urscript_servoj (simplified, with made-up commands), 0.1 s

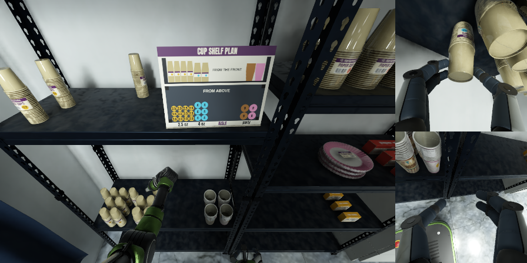R joints -5 -46 127 25 -47 70, 309 -217 756, 60 -32 -73, -11 -94 32, 55, tips 0 -37 146, 12 35 146, -12 36 146. L joints -8 24 61 -47 -92 -40, 658 266 726, 42 24 -87, -50 86 0, 41, tips 0 29 145, 12 -29 146, -12 -28 146. Torso joints 579. Base. Head 0 38. Camera 119 0 1597, 79 0 -62, 0 -100 0
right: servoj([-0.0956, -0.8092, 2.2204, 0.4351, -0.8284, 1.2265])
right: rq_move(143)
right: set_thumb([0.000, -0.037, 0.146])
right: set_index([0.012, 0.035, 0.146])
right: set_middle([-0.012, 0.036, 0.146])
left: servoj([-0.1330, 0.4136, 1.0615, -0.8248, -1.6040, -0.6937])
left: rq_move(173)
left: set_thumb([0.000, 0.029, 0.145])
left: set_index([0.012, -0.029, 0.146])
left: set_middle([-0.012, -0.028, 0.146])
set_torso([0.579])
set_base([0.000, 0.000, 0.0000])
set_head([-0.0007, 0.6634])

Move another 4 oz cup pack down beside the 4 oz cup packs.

right: rq_move(142)
right: set_index([0.012, 0.036, 0.146])
left: servoj([-0.1174, 0.3873, 1.0683, -0.8337, -1.5760, -0.6761])
left: rq_move(203)
left: set_thumb([0.000, 0.015, 0.142])
left: set_index([0.012, -0.016, 0.143])
left: set_middle([-0.012, -0.016, 0.143])
set_base([0.000, 0.000, 0.0001])
